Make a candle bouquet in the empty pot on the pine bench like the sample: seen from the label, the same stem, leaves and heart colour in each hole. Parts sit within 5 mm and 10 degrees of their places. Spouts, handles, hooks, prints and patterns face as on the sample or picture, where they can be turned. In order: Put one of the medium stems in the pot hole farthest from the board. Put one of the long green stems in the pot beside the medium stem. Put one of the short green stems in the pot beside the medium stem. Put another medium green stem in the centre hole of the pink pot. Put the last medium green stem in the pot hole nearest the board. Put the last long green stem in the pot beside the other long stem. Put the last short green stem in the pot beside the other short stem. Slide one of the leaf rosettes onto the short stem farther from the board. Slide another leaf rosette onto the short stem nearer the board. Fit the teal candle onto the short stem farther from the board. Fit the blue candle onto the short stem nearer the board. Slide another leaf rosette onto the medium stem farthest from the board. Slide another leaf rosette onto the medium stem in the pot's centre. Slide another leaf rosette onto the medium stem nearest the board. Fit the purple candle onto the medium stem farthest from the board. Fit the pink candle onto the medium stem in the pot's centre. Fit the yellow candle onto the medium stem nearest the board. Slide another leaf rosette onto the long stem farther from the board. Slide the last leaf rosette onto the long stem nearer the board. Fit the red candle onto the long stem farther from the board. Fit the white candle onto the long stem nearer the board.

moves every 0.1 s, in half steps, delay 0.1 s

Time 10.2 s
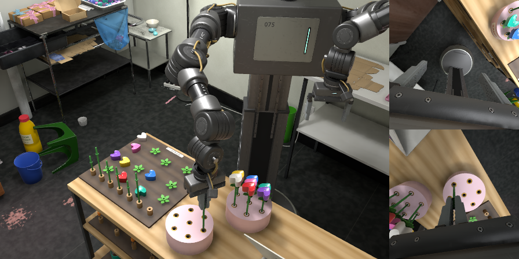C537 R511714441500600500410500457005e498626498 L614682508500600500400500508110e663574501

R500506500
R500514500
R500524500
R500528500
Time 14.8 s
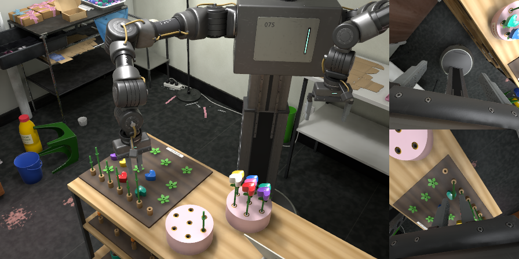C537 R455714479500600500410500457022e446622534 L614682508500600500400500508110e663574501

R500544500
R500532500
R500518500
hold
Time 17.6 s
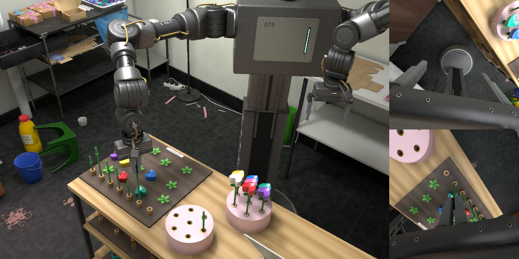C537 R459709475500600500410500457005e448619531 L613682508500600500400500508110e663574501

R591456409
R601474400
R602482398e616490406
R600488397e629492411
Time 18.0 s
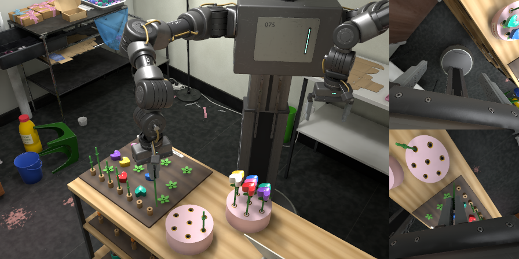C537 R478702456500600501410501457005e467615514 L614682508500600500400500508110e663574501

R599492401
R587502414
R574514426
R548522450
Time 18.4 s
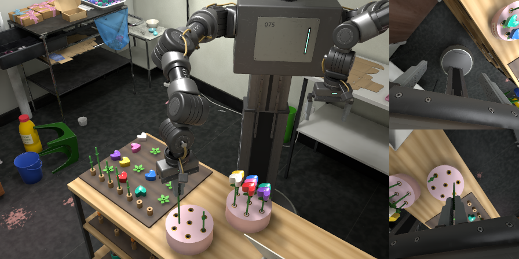C537 R495702439500600501410500457005e494618499 L614682508500600500400500508110e662574501

R526524472
R508516490
hold
R497500501
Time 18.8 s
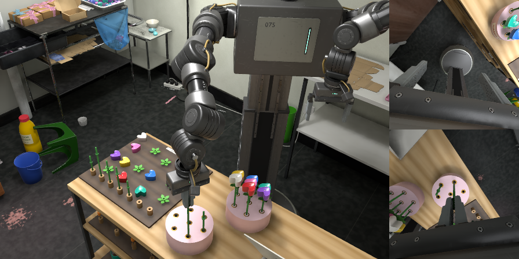C537 R499706435500600500410500457005e503623497 L614682508500600500400500508110e663574501

hold
hold
R501506498
R500514500
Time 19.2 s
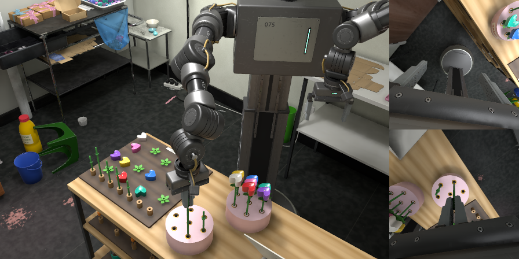C537 R499706435500600500410500457005e503623497 L614682508500600500400500508110e663574501

R500522500
R500528500
R500540500
R500548500
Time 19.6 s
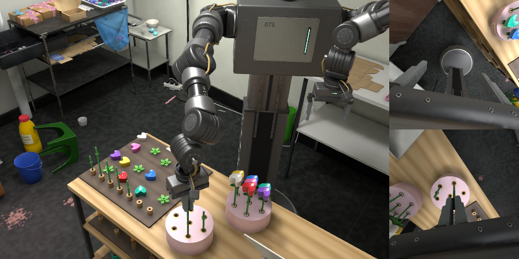C537 R499711435500600500410500457005e504627497 L614682508500600500400500508110e663574501

R500546500
R500530500
R500514500
hold
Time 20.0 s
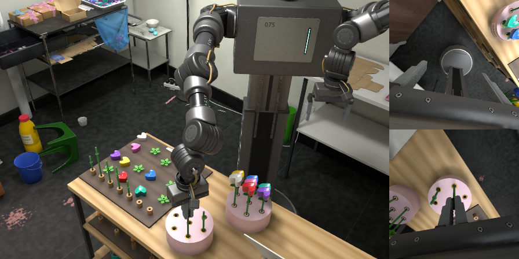C537 R499718435500600500410500457006e505632496 L614682508500600500400500508110e663574501

hold
hold
hold
R500500500500500500516
hold
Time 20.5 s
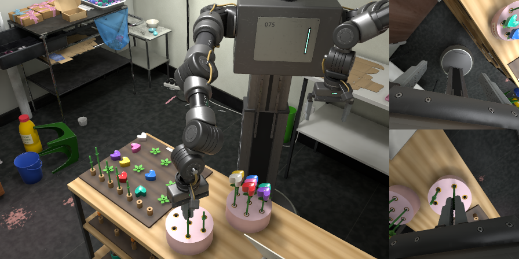C537 R499718435500600500410500457005e505632496 L614682508500600500400500508110e663574501

hold
hold
hold
hold
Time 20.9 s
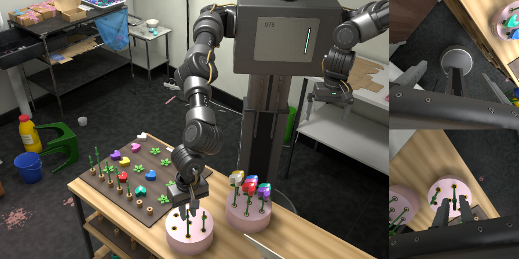C537 R499718435500600500410500457021e505632496 L614682508500600500400500508110e663574501

hold
R499492502
R499480502
R498462499
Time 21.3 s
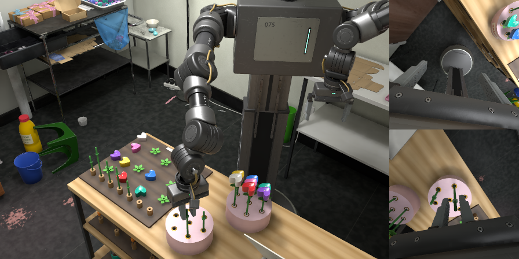C537 R499717435500600500410500457021e504631497 L614682508500600500400500508110e663574501

R497448503
R475446525502504501500
R450454551502508501500
R419478580500512500500
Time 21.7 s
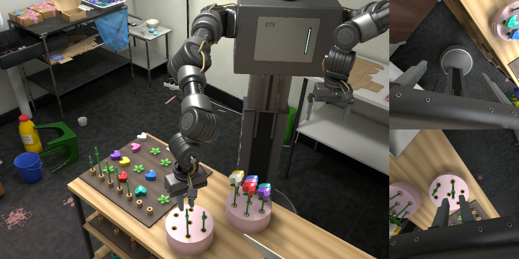C537 R496708438499600500409500459021e500624498 L614682508500600500400500508110e663574501

R401504594498512499500
R393524604500514500500
R395532603501514498500
R400534603501516498500
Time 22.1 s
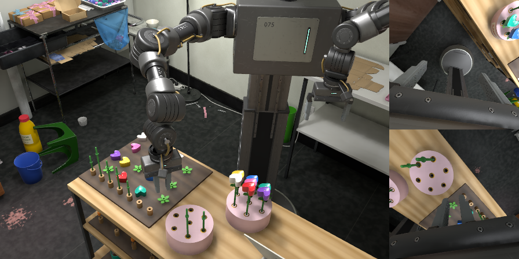C537 R474710459499600500405499468021e464620515 L613682508500600500400500508110e663574501

R400538603500516500500
R401544601502514501500
R401550599502514501500
R416558583501512498500
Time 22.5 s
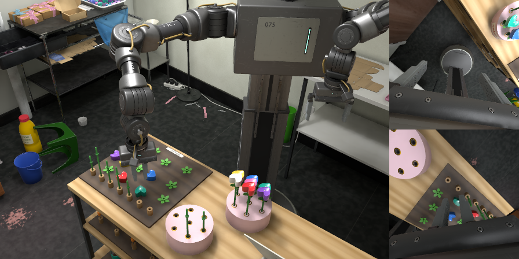C537 R455718478499600500403499478021e447624533 L614682508500600500400500508110e663574501

R434560564500510500500
R459554540
R479540520
R496522505
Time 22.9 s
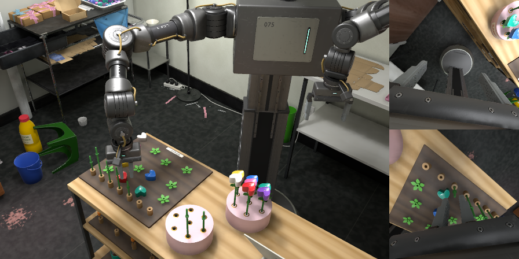C537 R445729487500600500402500482021e441630540 L613682508500600500400500508110e663574501

hold
hold
hold
R500514500
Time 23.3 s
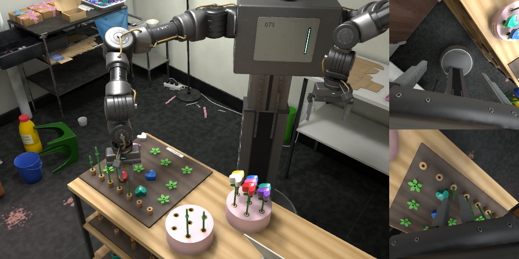C537 R445730487499600500402500482021e441630540 L614682508500600500400500508110e663574501

R502532501
R502546501e509520488
R500546500e510520487
R500532500e507514488
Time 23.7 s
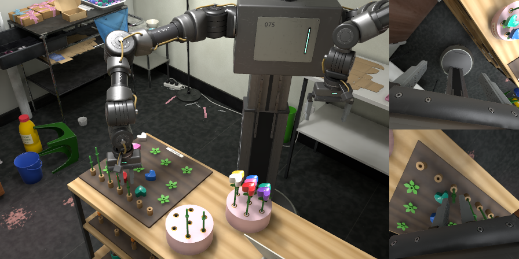C537 R445737487500600500402500482021e443634538 L614682508500600500400500508110e663574501

R500518500
hold
hold
hold
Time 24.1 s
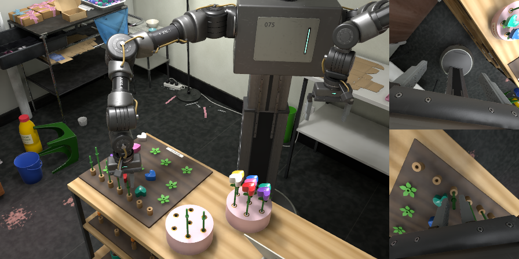C537 R445740487500600500402500482021e443635538 L614682508500600500400500508110e663574501

R500498500500500500485
hold
hold
hold
hold
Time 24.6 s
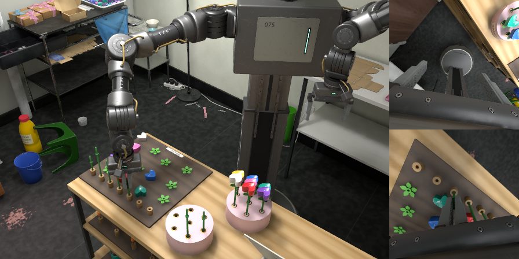C537 R445739487500600500402500482005e443635538 L614682508500600500400500508110e663574501

hold
R500500500500500500497
hold
hold
R500492500500500500507
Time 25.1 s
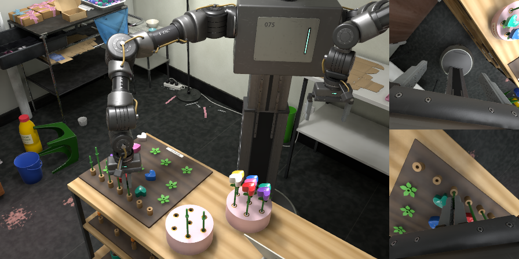C537 R445739487500600500402500482005e443635538 L614682508500600500400500508110e663574501

R500480500
R500462500
R505446498
R528434488
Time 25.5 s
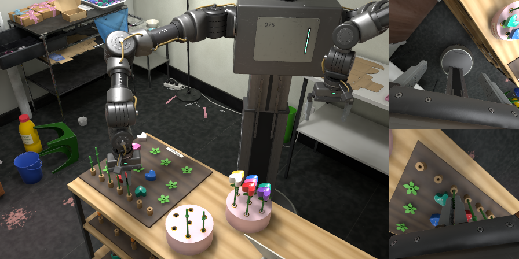C537 R445733487500600500402500482005e442631539 L614682508500600500400500508110e663574501

R560430472
R593442455
R614458444
R625474437
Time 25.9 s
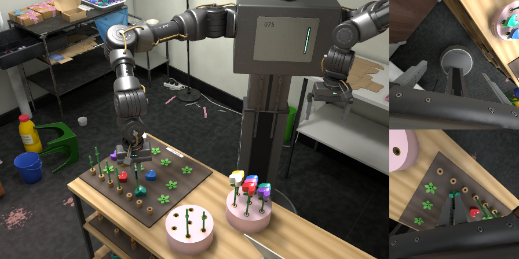C537 R461722480500600500402500482005e447626533 L614682508500600500400500508110e663574501

R629482434e568488419
R628488436
R627488438
R625492439
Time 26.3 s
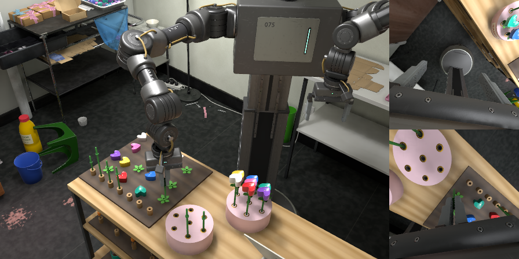C537 R486719467500600500402500482005e462625517 L614682508500600500400500508110e663574501

R622496440
R609506446
R593516455
R559522469498500499500
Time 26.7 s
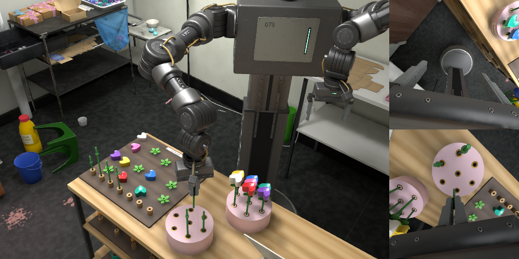C537 R508720457500600501402500482005e480627505 L614682508500600500400500508110e663574501

R532524485
R510516495
hold
hold
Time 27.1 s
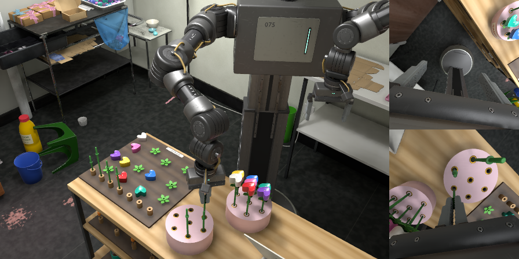C537 R512723454500600500402500482005e484630503 L614682508500600500400500508110e663574501

hold
hold
R502506501
R502514501
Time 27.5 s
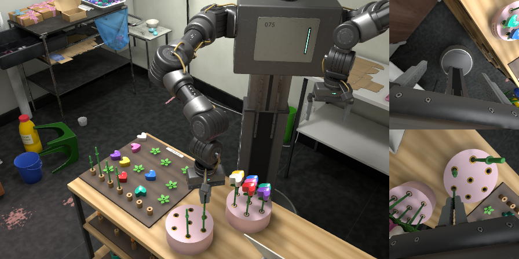C537 R512723454500600500402500482005e484630503 L614682508500600500400500508110e663574501

R499524502
R499530502
R500542500
R503548499
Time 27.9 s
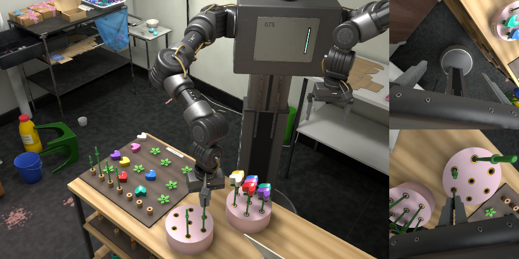C537 R512729455500600500402500482005e485634503 L614682508500600500400500508110e663574501

R500544500
R500530500
hold
R499504502
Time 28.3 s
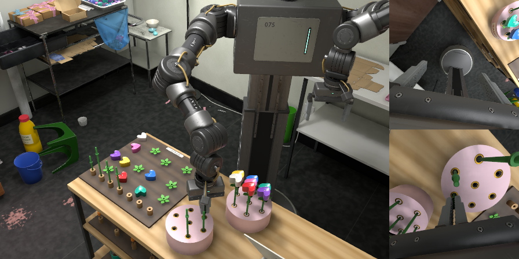C537 R512735455500600500402500482006e487638502 L614682508500600500400500508110e663574501

hold
hold
hold
R500502500502500501516
hold
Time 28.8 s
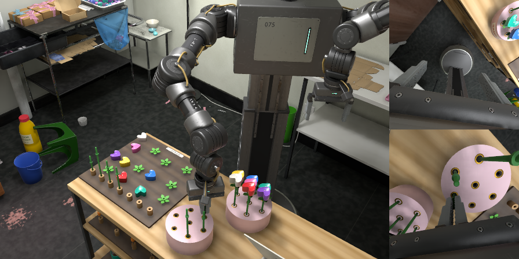C537 R512735455500600500402500482005e486638502 L614682508500600500400500508110e663574501

hold
hold
hold
hold
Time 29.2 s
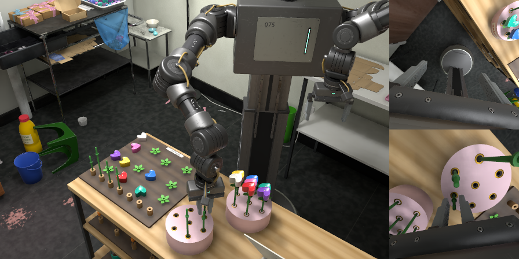C537 R512736455500600500402500482021e487638502 L614682508500600500400500508110e663574501

hold
R500490500
R500478500
R500460500
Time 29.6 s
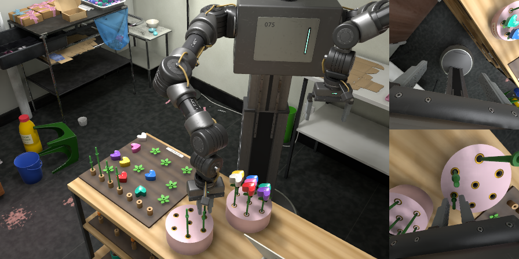C537 R512735455500600500402500482021e486637502 L614682508500600500400500508110e663574501

R495448502
R472436517
R440434532e432446531
R408448550
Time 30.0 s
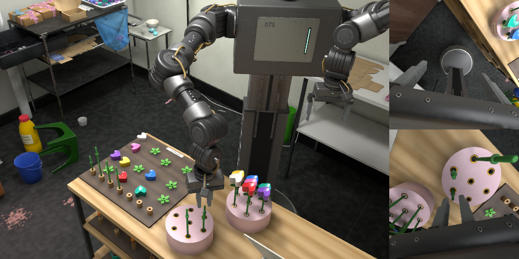C537 R509724456500600500402500482021e479629505 L614682508500600500400500508110e663574501

R388464561
R377480568
R378488566
R375492567
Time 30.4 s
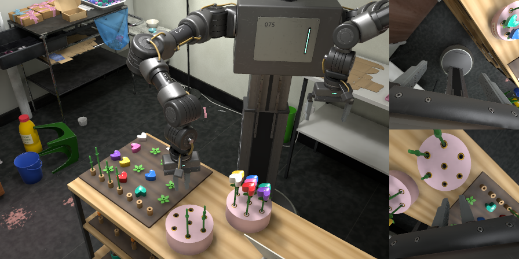C537 R487717468500600500402500482021e459624519 L613682508500600500400500508110e663574501

R378492566
R377492568
R379494567
R377498568e443494585
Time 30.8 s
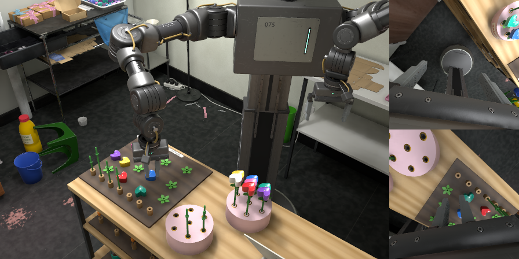C537 R463716481500600500402500482021e444623536 L614682508500600500400500508110e663574501

R382504566e452496580
R394510557
R415518546
R443524529
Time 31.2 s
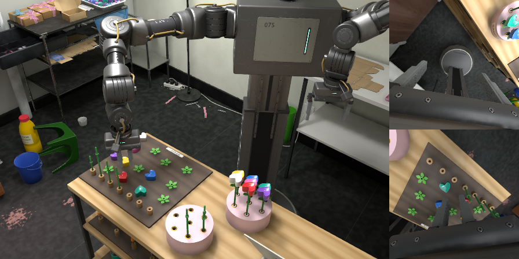C537 R441717493500600500402500482021e437624549 L613682508500600500400500508110e663574501

R470524516
R489516506
hold
R500500500
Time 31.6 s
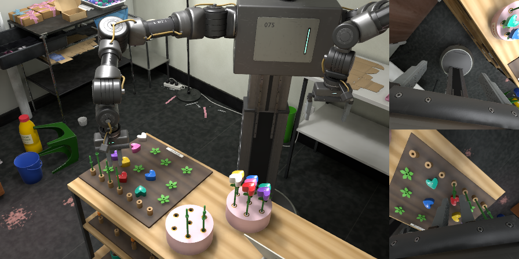C537 R435721496500600500402500482021e436625551 L614682508500600500400500508110e663574501

hold
hold
R500516500
R503532499
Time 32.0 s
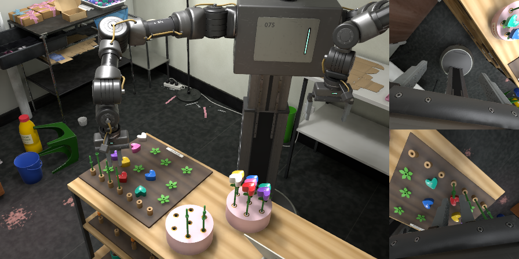C537 R435721496500600500402500482021e436626550 L614682508500600500400500508110e663574501

R502544501
R502544501
R500534500
R500518500
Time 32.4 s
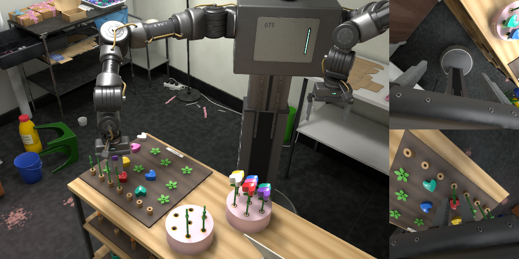C537 R435729496500600500402500482021e437630548 L614682508500600500400500508110e663574501

hold
hold
R500500500500500500485
R500500500
hold
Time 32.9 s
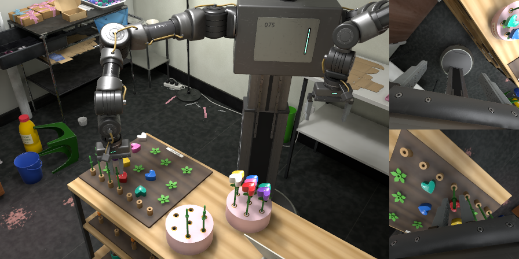C537 R435731496500600500402500482015e437630548 L614682508500600500400500508110e663574501

hold
hold
hold
R500490500500500500497
R500480500
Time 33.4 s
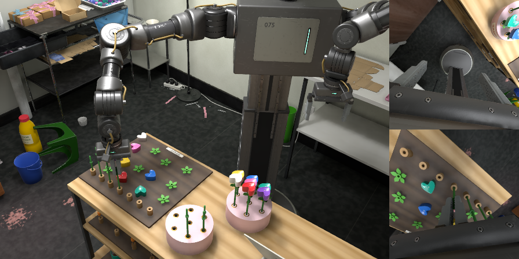C537 R435731496500600500402500482005e437630548 L614682508500600500400500508110e663574501

R500462500
R505446498498502499508
R530432479
R560428457500500500500e517464468
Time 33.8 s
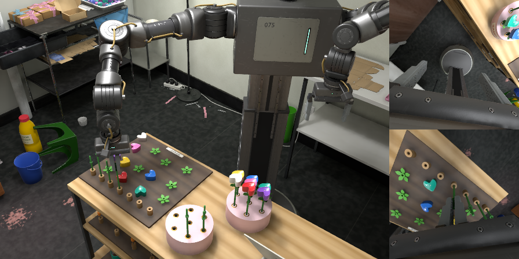C537 R436723495500600499401500483005e436626550 L614682508500600500400500508110e663574501

R591442432e534468436
R609458418e547474418
R620476412e561484406
R621484410
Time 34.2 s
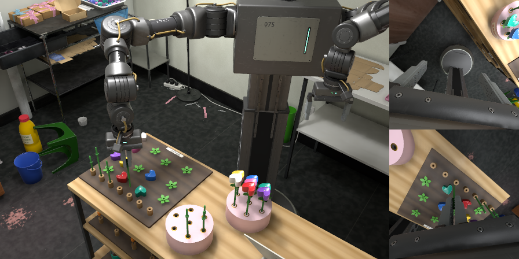C537 R450713485500600500402500483005e442621540 L614682508500600500400500508110e662574501

R620488412
R620488412
R620490414
R620494412
